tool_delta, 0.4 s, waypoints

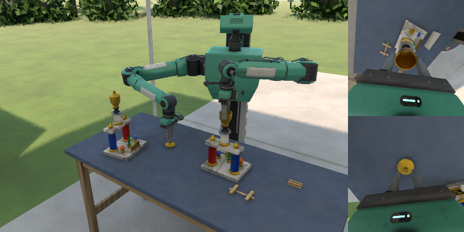R -47 806 1491, 0 100 -1, -56 -1 -83, 34. L 218 557 1230, 0 100 1, 37 -1 93, 57. Base. Camera 869, -1 42 91, 100 3 0

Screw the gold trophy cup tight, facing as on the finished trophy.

R500499500 L500500499499499604498 B500500500
